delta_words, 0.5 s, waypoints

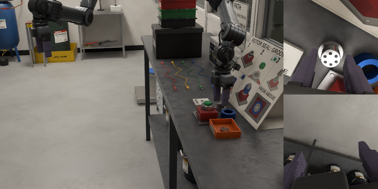R -459 380 1542, 0 100 0, -56 0 83, 94. L 322 558 1346, 0 100 0, 42 0 -91, 46. Base. Camera 602, -1 36 93, 100 2 0

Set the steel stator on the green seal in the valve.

L right 1 down 16 tipaway 0 B500500500
